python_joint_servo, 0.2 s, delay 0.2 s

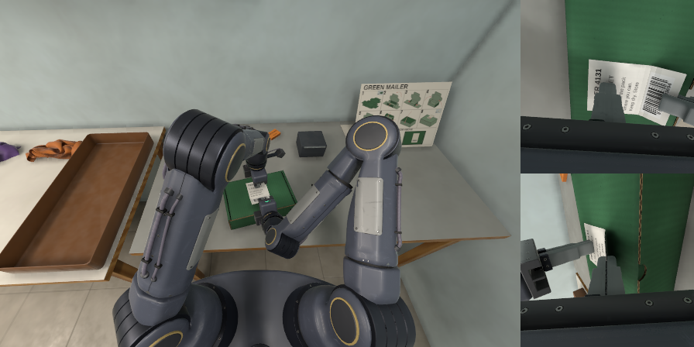R joints -4 60 33 141 32 -82 47, 403 -6 100, 82 22 -52, -51 -14 -85, 0. L joints -48 55 -35 90 12 50 -59, 480 13 95, 0 0 -100, -96 -27 0, 0. Torso joints 535. Base. Head 0 52. Camera 48 -1 721, 61 0 -79, 0 -100 0
right.servo_j([-0.077, 1.047, 0.580, 2.455, 0.554, -1.434, 0.817])
right.gripper.move(0.000)
left.servo_j([-0.835, 0.957, -0.608, 1.568, 0.215, 0.871, -1.031])
left.gripper.move(0.000)
torso.move(0.535)
base.move(0.000, 0.000, 0.000)
head.move(0.001, 0.909)

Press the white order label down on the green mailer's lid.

right.servo_j([-0.075, 1.045, 0.581, 2.456, 0.556, -1.432, 0.817])
right.gripper.move(0.015)
left.servo_j([-0.826, 0.968, -0.601, 1.568, 0.218, 0.859, -1.034])
head.move(0.001, 0.907)
